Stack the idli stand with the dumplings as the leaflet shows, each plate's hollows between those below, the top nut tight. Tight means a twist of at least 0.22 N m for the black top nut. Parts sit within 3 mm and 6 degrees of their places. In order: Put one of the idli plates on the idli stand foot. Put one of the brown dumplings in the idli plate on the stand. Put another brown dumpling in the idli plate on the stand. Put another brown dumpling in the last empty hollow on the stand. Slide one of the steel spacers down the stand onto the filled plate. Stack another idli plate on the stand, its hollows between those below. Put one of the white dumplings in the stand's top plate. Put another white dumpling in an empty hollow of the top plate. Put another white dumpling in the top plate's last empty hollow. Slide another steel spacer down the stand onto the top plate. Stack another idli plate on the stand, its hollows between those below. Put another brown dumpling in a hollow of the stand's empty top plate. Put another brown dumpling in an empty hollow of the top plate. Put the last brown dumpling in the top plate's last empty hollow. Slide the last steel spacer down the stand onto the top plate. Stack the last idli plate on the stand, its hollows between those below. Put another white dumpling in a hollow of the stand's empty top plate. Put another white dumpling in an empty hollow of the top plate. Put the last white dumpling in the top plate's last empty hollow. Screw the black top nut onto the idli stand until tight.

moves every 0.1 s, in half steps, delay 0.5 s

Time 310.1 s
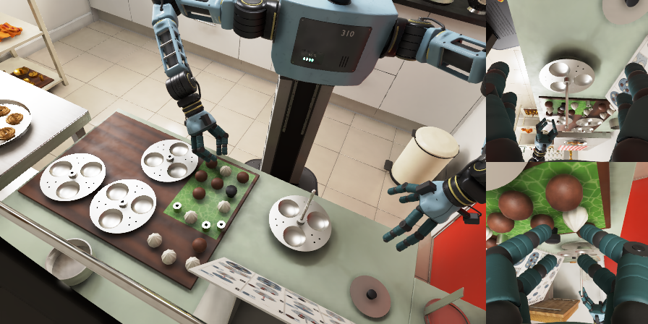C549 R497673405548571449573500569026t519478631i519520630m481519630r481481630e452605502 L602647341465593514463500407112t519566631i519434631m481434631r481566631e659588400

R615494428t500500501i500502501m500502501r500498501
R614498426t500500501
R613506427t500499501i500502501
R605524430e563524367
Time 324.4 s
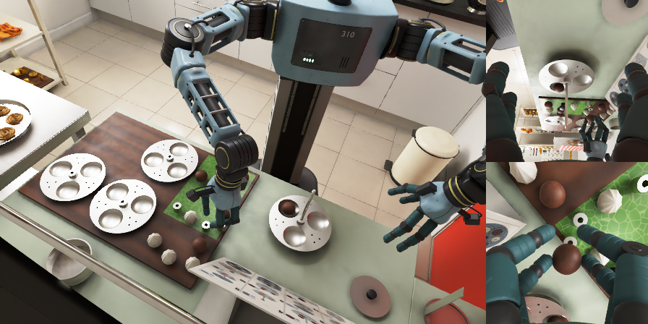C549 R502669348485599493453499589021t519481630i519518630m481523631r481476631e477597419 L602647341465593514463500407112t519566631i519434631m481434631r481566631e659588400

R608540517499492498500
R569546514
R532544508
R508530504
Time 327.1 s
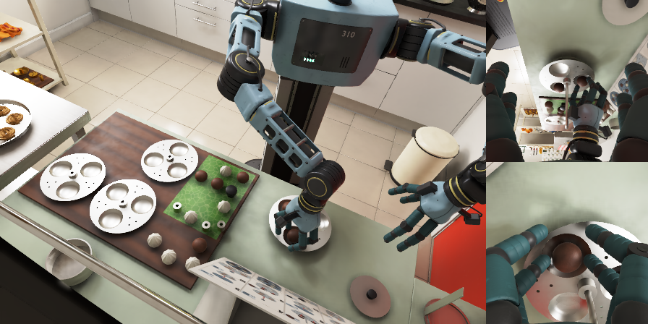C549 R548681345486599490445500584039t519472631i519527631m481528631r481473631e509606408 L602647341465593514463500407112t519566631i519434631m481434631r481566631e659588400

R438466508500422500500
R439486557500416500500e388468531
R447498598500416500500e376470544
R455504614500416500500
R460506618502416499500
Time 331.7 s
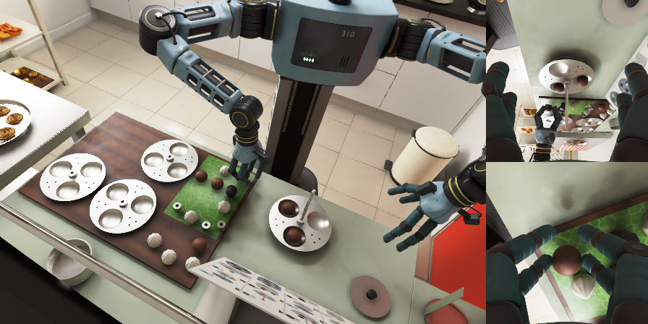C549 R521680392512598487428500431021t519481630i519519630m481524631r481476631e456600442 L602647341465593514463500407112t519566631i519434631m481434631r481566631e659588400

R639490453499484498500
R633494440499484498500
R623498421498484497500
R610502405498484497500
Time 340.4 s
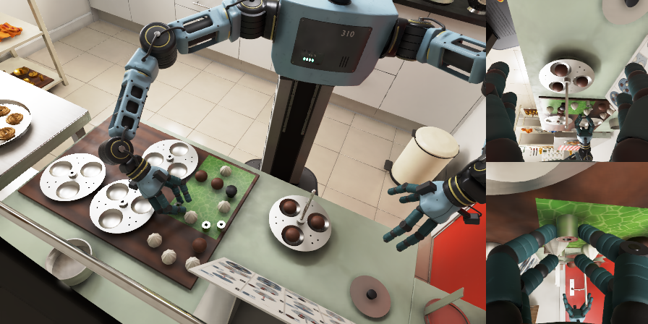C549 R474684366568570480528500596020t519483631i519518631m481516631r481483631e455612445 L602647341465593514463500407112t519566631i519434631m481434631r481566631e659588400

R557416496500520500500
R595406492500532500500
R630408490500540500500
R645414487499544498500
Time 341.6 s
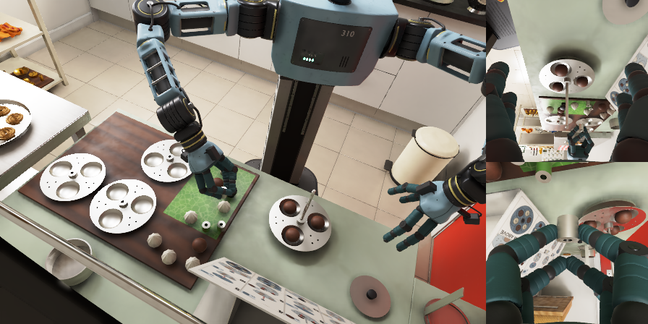C549 R508657362554572456562500578016t519485630i519517631m481505627r481493627e450600455 L602647341465593514463500407112t519566631i519434631m481434631r481566631e659588400

R610472489498532497500i501476489e586474416
R579494493498522497500i501476489e568488440
R542504498i502476489
Ri502476489
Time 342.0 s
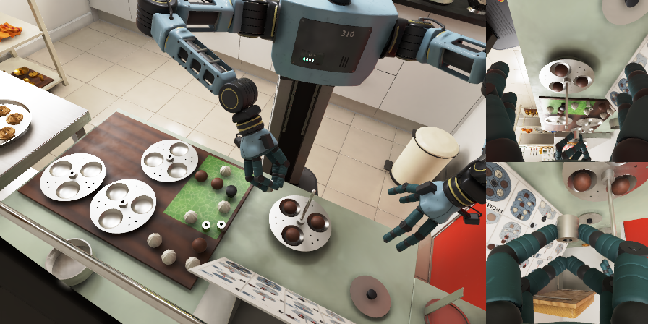C549 R535644359541571443581501559016t519485630i519517631m481505627r481493627e458588441 L602647341465593514463500407112t519566631i519434631m481434631r481566631e659588400

Ri502476489
Ri502476489
Ri502476489
Ri502475489
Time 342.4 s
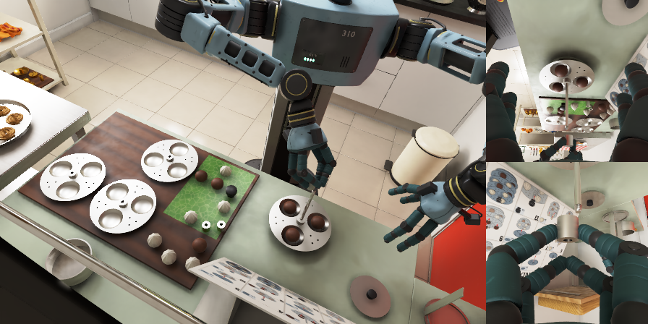C549 R556638356529571436591500541016t519485630i519517631m481505627r481494627e473582426 L602647341465593514463500407112t519566631i519434631m481434631r481566631e659588400

Ri502475489
Ri502475489
R497500502i502475489
Ri502475488
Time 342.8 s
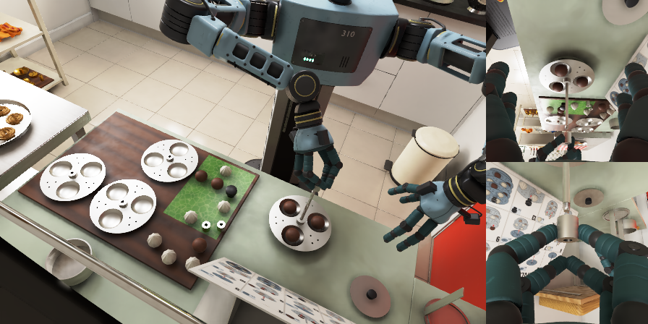C549 R558639356528570435592500540016t519485630i519517631m481505627r481494627e475582424 L602647341465593514463500407112t519566631i519434631m481434631r481566631e659588400

R497500502i502475488
Ri503475488
Rt499514495i503475488
Ri503475488
R499502503i503475488
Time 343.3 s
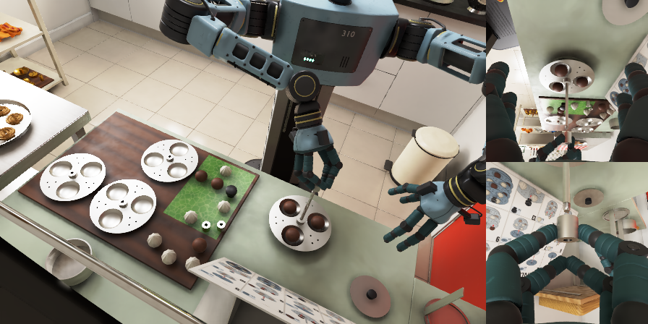C549 R558639356528570435592500540015t519485630i519517631m481505627r481494627e475582424 L602647341465593514463500407112t519566631i519434631m481434631r481566631e659588400

R501508502i503476488
R503514501i503476489r500511494
R503520501t500513495i503477489m500489495r500510495
R501518502i503477489
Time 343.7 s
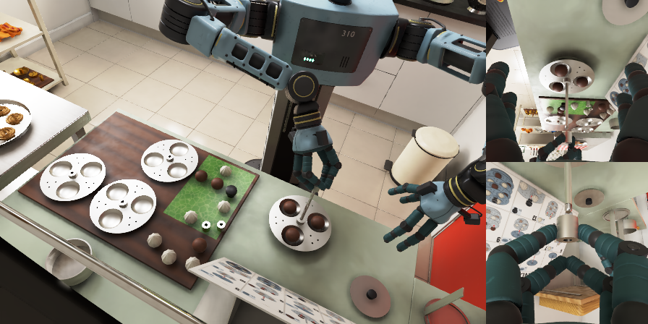C549 R557639356528570435592500540016t519485630i519517631m481505627r481494627e475582424 L602647341465593514463500407112t519566631i519434631m481434631r481566631e659588400

Ri503478490m500490495
Ri503478490
Ri503478490r500509495
Ri503478490
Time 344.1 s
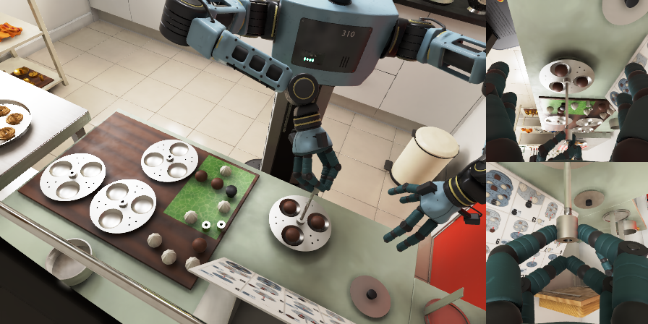C549 R558641356528570435592500540016t518485630i519516631m481505627r481494627e475582424 L602647341465593514463500407112t519566631i519434631m481434631r481566631e659588400

Ri503478490
R499504503i503478490
R499498503i503478490r500510495
R499490503i503478490
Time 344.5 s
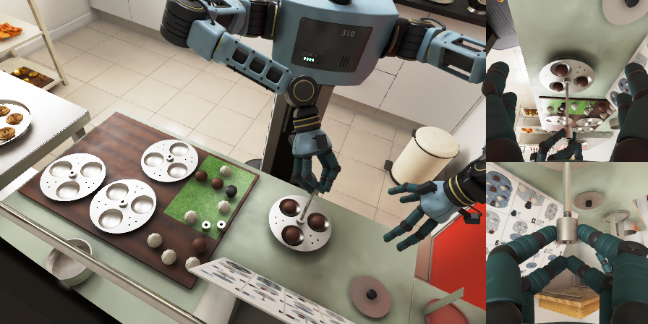C549 R558642356529570435592500540015t518484630i519516630m481505627r481494627e475583423 L602647341465593514463500407112t519566631i519434631m481434631r481566631e659588400

R499484503i503478490
R499480503i503478490
R499486503500500500500i503478490
Ri503478490
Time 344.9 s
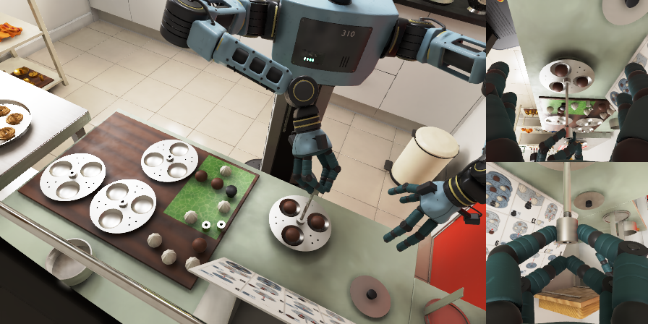C549 R558642356528570435592500540016t518484630i519516631m481505627r481494627e475583423 L602647341465593514463500407112t519566631i519434631m481434631r481566631e659588400

Ri503478490
Ri503478490
Ri503478490
R499502503i503478490
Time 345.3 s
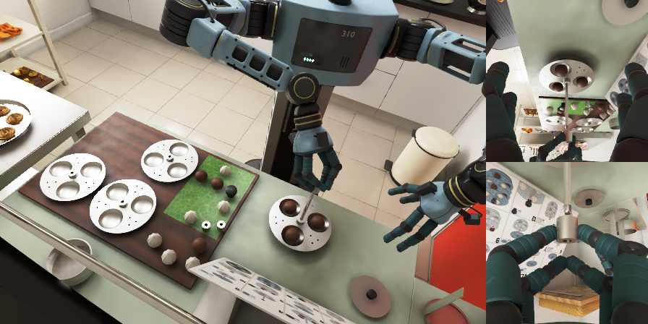C549 R558639356528570435592500540016t518484630i519516631m481505627r481494627e475583424 L602647341465593514463500407112t519566631i519434631m481434631r481566631e659588400

R499508506i503478490r500509495
R497514507i503478490
R497518507i503478490e501506497
R498516504i503478489e505500497
R499510503i503478489r500510495e505500497
Ri503478489
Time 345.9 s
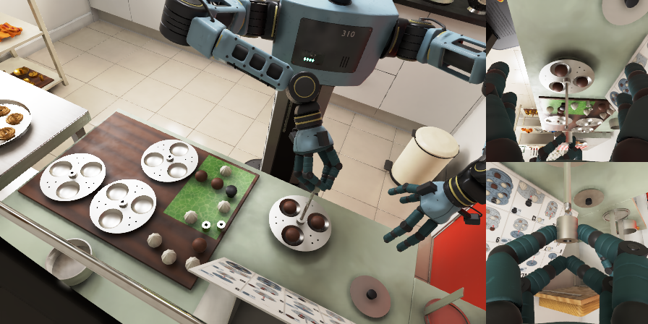C549 R558639356528571435592500540016t518484630i519516631m481505627r481494627e475582424 L602647341465593514463500407112t519566631i519434631m481434631r481566631e659588400

Ri503477489m500489494
Ri503477489
Ri503477489
R499510503i503477489
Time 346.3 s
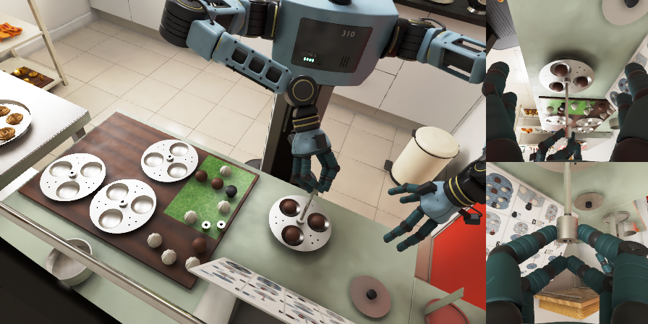C549 R558642356528571435592500540016t518484630i519516631m481505627r481493627e475583424 L602647341465593514463500407112t519566631i519434631m481434631r481566631e659588400

R499532503i503477489e499532491
R499556503i503477489e496562486
R499576503i503477489e493586486
R499586503i503477489e495598489
R499590503i503477489e497602495 Le496504498
R499588503i503477489e498598501
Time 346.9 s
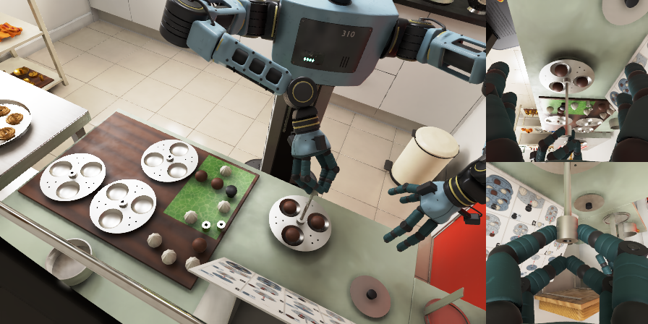C549 R558643356528571435592500540016t518484630i519516631m481505627r481493627e475584424 L602647341465593514463500407112t519566631i519434631m481434631r481566631e659588400

R499584503i503477489e502596506 Le493498497
R499572503i503477489e502582511
R499550503i503477489e502560511
R499530503t500508497i502487495m500494497r500506497e503540508
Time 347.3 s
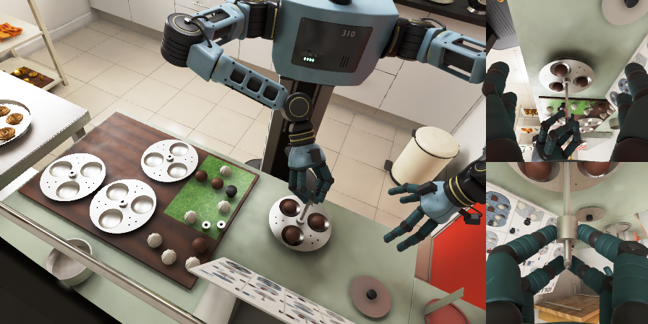C549 R558655356528571435592500540016t518484630i519516631m481505627r481493627e474596421 L602647341465593514463500407112t519566631i519434631m481434631r481566631e659588400

R499516503t500501500i500499500m500499500r500501500
R499508503t500498500i500502500m500502500r500498500
Rt500496500i500504500m500504500r500496500
Rt500492500i500507500m500512501r500490501
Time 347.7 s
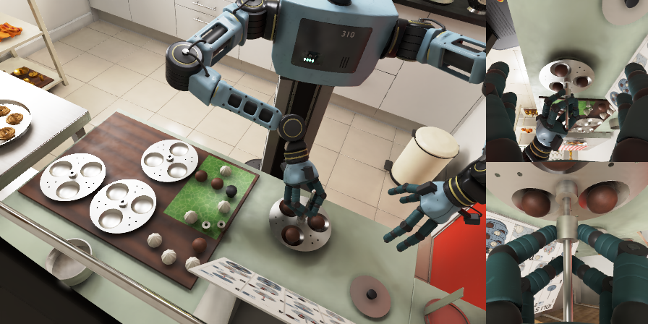C549 R558670356528571435592500540016t518484630i519516631m481505627r481493627e474613422 L602647341465593514463500407112t519566631i519434631m481434631r481566631e659587400

Rt500492500i500508499m500514502r500488502
Rt500496500i500504500m500513503r500488503
Ri500501500m500509502
R494492513500502500500t501500500i500500501m500506501r500494501
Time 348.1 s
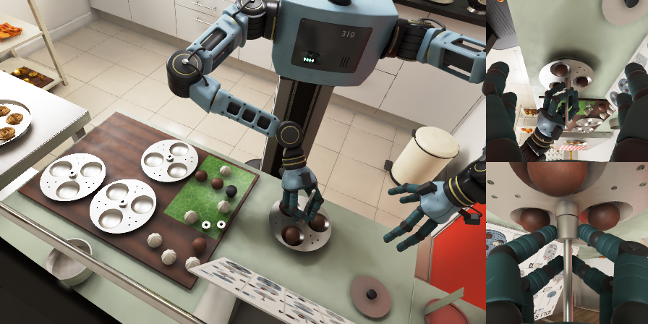C549 R558675356528571435592500540020t518483631i519519631m481506628r481492628e474618423 L602647341465593514463500407112t519566631i519434631m481434631r481566631e659587400

R486478536500504500500m500504501r500496501
R469460566500510500500
R447446593500518500500
R417444599500526500500m500501500
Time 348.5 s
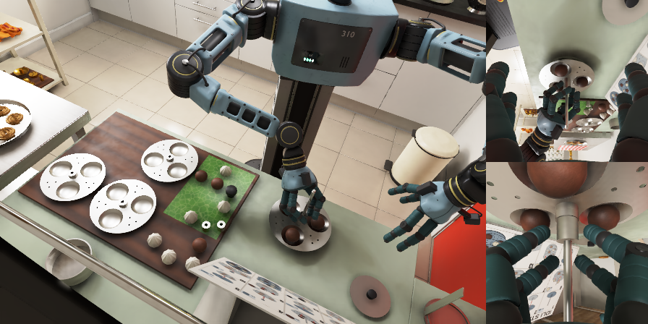C549 R558675356528571435592500540033t518475631i519525631m481518629r481482629e474618423 L602647341465593514463500407112t519566631i519434631m481434631r481566631e659587400

R385458579500530500500m500501500r500499500
R359478548501532502500
R344496522501534502500
R339506506501534502500
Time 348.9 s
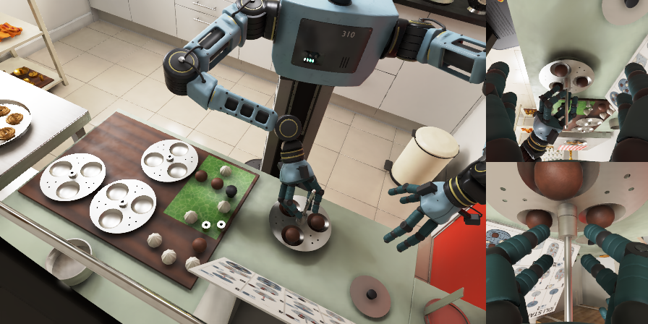C549 R555672361527571434593500538033t519476631i519525632m481524631r481476631e471618426 L602647341465593514463500407112t519566631i519434631m481434631r481566631e659587400

R336510499500534500500
R336512499500534500500
R336512499499534503500
R336512499499534503500
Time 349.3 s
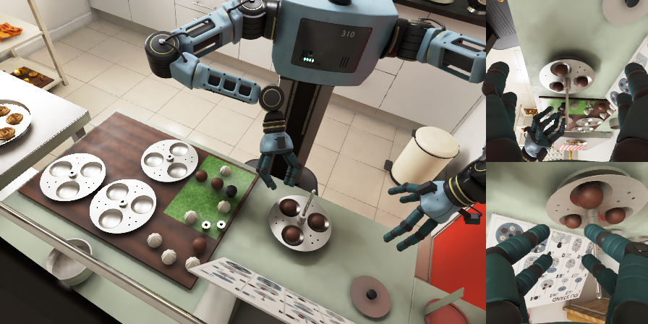C549 R537664375516570431598499522033t519475631i519525632m481525631r481475631e457615441 L602647341465593514463500407112t519566631i519434631m481434631r481566631e659587400

R337510498501534502500
R337510498500534500500
R339510499500534500500
R339510499498532501500
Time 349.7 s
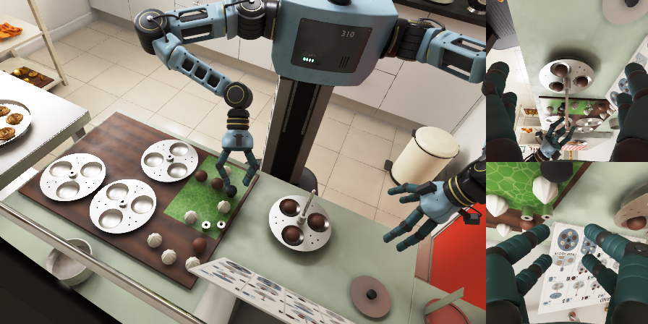C549 R507666375502571429600499501033t519475631i519525632m481525631r481475631e449610462 L602647341465593514463500407112t519566631i519434631m481434631r481566631e659587400

R340510498498532501500
R355510498501530502500
R382506499501526502500
R420502498499518503500
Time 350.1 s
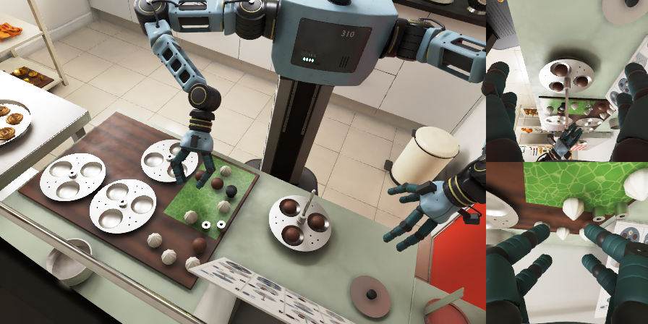C549 R478668375487571431598499481033t519475631i519525632m481525631r481475631e447606475 L602647341465593514463500407112t519566631i519434631m481434631r481566631e658587400

R460500501
hold
hold
R503498501500500500500
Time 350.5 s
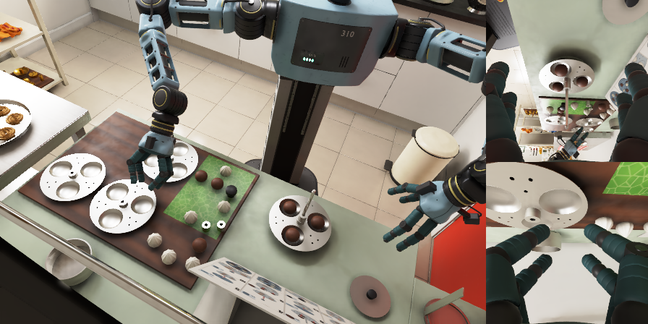C549 R449670374474571435593499462033t519475631i519525632m481525631r481475631e447604480 L602647341465593514463500407112t519566631i519434631m481434631r481566631e658587400

hold
hold
hold
hold
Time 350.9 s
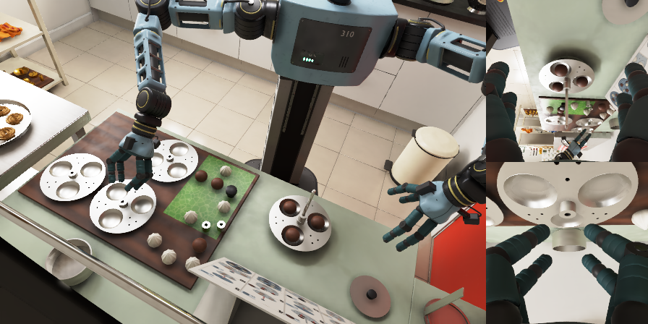C549 R438671374468571437589500455033t519475631i519525632m481525631r481475631e447604480 L602647341465593514463500407112t519566631i519434631m481434631r481566631e658587400

hold
R504498502
R506498501
hold
hold
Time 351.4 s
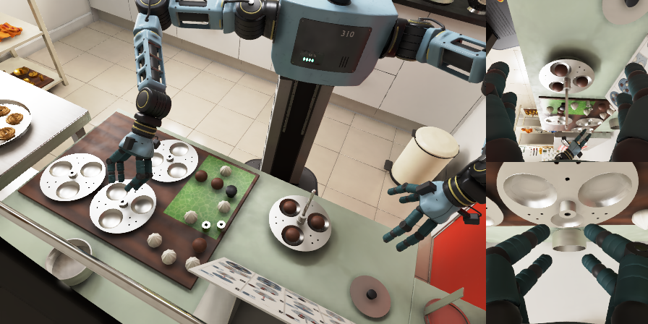C549 R438671374468571437589500455033t519475631i519525632m481525631r481475631e447604480 L602647341465593514463500407112t519566631i519434631m481434631r481566631e658587400

hold
R496512491
R489528481
R483544468
R481548464
R485540469
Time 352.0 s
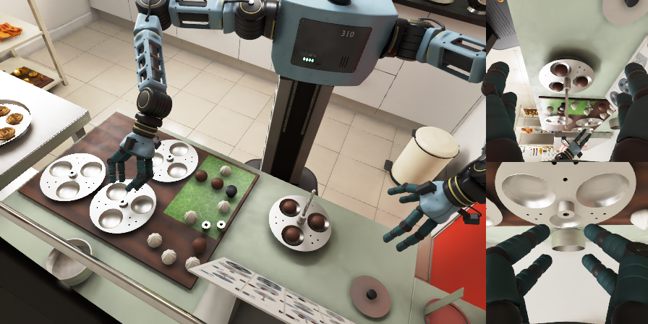C549 R438671373469571437589500455033t519475631i519525632m481525631r481475631e447604480 L602647341465593514463500407112t519566631i519434631m481434631r481566631e658587400

R491528479t500505500i500494499m500494500r500506500
R495514489t500510500m500489500r500511500
R497506495i500494499
Rt500504500i500495500m500495500r500505500
